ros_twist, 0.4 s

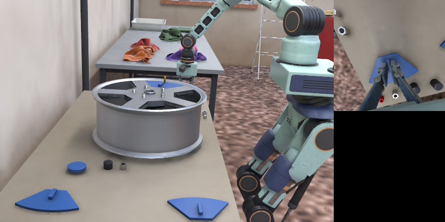R 429 -360 34, -1 0 -100, 100 0 -1, 11. Base. Camera 432 1375 567, 4 -94 -33, -100 -6 5

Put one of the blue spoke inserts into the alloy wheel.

twist: {linear: {x: 0.016, y: 0.022, z: 0.204}, angular: {x: -0.01, y: -0.01, z: 0.26}}
gripper: {position: 0.000}
cmd_vel: {linear: {x: 0.000, y: 0.000}, angular: {z: 0.000}}
